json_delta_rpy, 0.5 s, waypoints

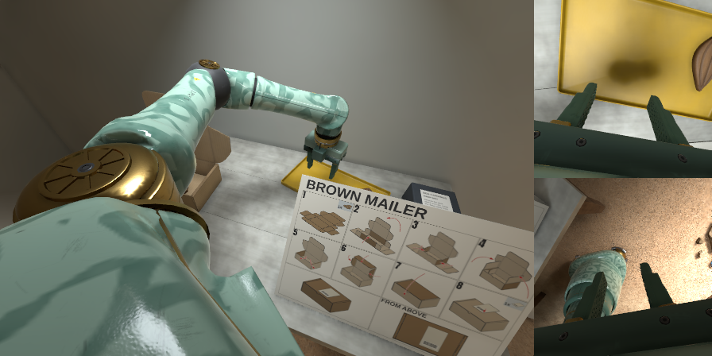R 361 -281 182, 1 0 -100, 0 -100 0, 45. L 539 395 105, 12 5 -99, 32 -95 -1, 67. Base. Head 57 45. Camera 126 69 558, 38 60 -70, 84 -54 0

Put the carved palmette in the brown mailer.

{"right": {"position": {"x": -0.2, "y": -0.3, "z": -0.1}, "rotation": {"roll": 0.1, "pitch": 0.0, "yaw": 0.0}}, "left": {"position": {"x": 100.7, "y": -118.0, "z": -14.6}, "rotation": {"roll": 0.2, "pitch": -0.7, "yaw": -0.5}, "grip": 0.68}}
